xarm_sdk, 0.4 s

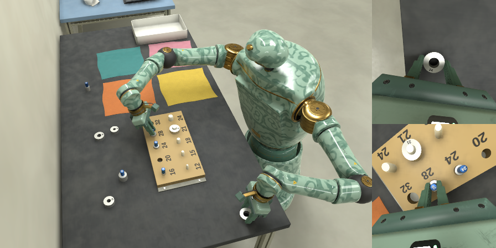R 632 -173 52, -28 24 -93, 63 77 1, 14. L 545 335 19, 21 -12 -97, -49 -87 0, 47. Base. Camera 1055 689 1078, -40 -57 -72, -82 57 0
right.set_servo_cartesian([632.1, -172.8, 51.7, 179.6, -21.9, 140.9])
right.set_gripper_position(107)
left.set_servo_cartesian([545.0, 335.0, 18.8, 179.9, -14.2, -29.5])
left.set_gripper_position(359)
base.move(0.0, 0.0, 0.0)

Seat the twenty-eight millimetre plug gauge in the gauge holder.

right.set_servo_cartesian([631.7, -173.0, 52.0, 179.6, -22.0, 140.9])
right.set_gripper_position(416)
left.set_servo_cartesian([545.1, 335.2, 18.2, 179.9, -14.2, -29.5])
left.set_gripper_position(282)
